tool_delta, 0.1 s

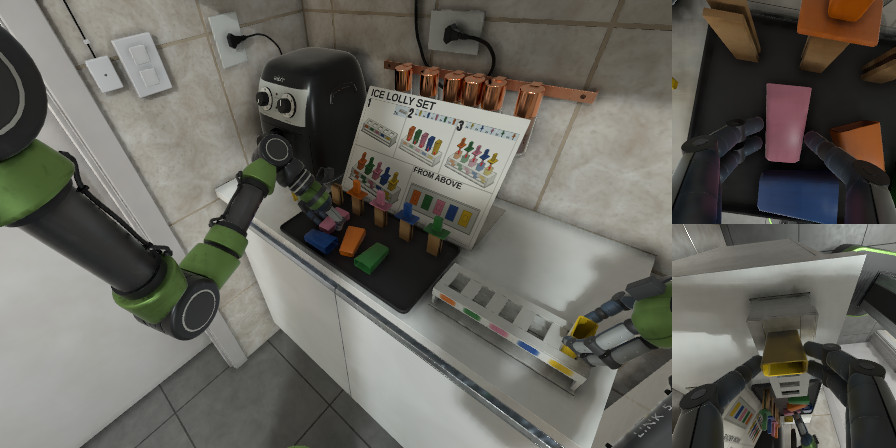R 334 471 249, -31 90 30, -70 -1 -71, 41, tips 0 -29 145, 12 29 146, -12 30 146. L -69 544 627, 22 94 26, 76 0 -64, 45, tips 0 31 145, 12 -30 147, -12 -31 146. Base. Camera 1489, -6 66 75, 100 9 0

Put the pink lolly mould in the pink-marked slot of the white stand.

R507500514500500500485t500509498i500491498m500491498 L500500501500500500492t500496500i500505500m500505500
